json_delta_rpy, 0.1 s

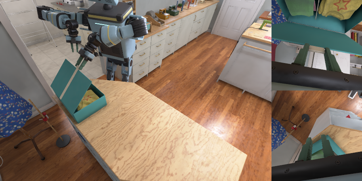R 307 -199 249, 19 -8 -98, -60 78 -18, 24. L 529 42 291, 70 -29 -65, 40 92 1, 40. Base. Camera 1084 698 818, -66 -28 -70, -39 92 0

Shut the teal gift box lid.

{"left": {"position": {"x": -5.9, "y": 2.6, "z": -8.5}, "rotation": {"roll": 0.6, "pitch": 0.4, "yaw": 0.2}, "grip": 0.35}}
